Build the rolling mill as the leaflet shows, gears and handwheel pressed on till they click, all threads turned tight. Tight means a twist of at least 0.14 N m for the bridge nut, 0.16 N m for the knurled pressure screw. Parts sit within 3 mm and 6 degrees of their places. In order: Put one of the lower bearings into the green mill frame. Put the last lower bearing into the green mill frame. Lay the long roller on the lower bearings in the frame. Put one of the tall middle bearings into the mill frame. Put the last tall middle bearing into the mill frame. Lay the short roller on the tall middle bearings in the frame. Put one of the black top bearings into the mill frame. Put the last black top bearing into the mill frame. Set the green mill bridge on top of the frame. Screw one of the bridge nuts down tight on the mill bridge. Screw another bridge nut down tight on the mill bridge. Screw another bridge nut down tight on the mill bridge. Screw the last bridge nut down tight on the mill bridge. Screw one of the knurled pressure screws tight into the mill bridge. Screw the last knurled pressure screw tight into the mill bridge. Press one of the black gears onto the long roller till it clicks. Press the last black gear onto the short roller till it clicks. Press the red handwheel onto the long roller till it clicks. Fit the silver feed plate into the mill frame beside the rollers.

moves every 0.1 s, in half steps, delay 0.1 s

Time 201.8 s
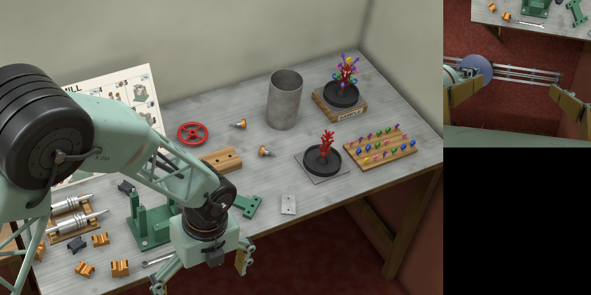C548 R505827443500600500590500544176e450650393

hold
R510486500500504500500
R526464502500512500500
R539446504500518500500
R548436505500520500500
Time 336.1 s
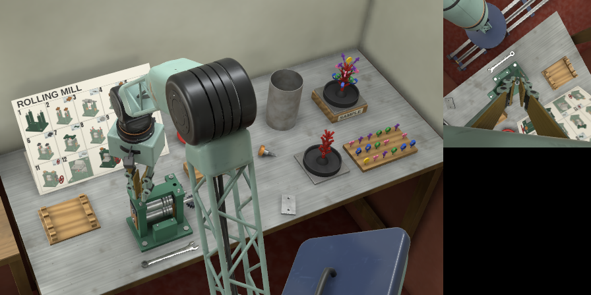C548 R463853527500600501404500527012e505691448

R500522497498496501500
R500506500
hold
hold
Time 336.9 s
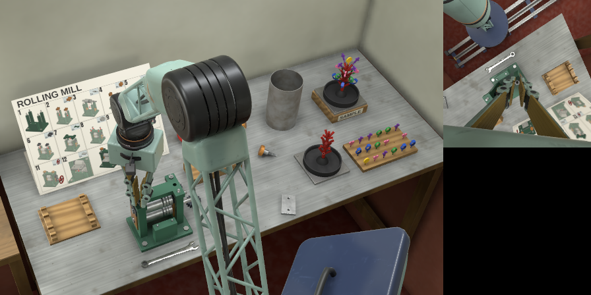C548 R462858527500600500403500524012e503692451

R500508500
R500510500
hold
hold
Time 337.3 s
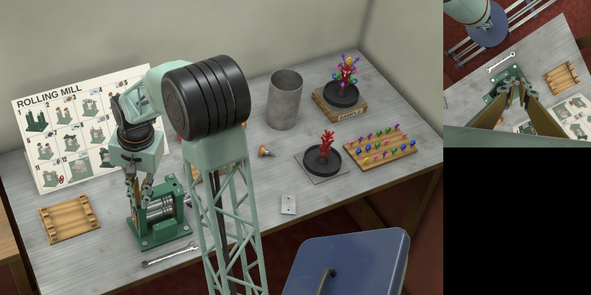C548 R463859527500600500403500524012e503692451

R498504501500534500500
R497504500500568500500
R497504500500580500500
R498504501500580500500
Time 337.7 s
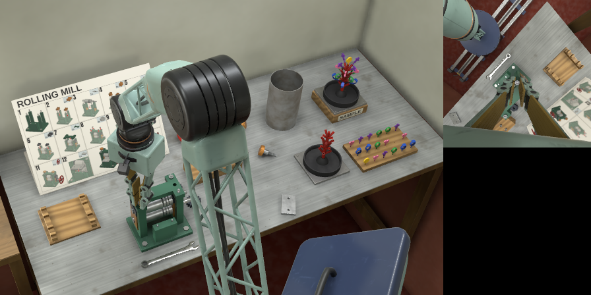C548 R463859527500600500416500554012e503692451

R498504501500580500500
R498504501500580500500
R497504500501580502500
R497504500501580502500
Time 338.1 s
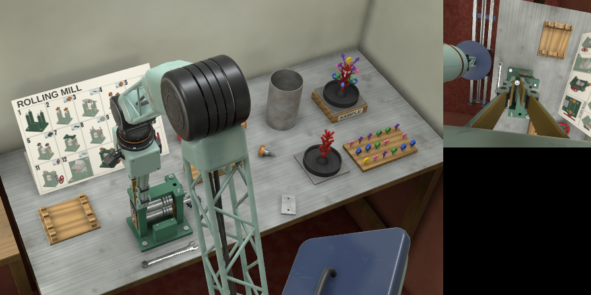C548 R463859526500600500461500592012e503692451

R497502502498580501500
R497502502498580501500
R497502502501580502500
R497502502501580502500
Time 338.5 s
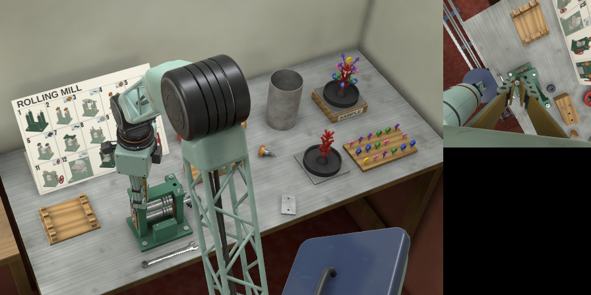C548 R463859526500600500521500598012e503692452

R497502502500580500500
R497502502500582500500
R497502502501582502500
R497502502501580502500
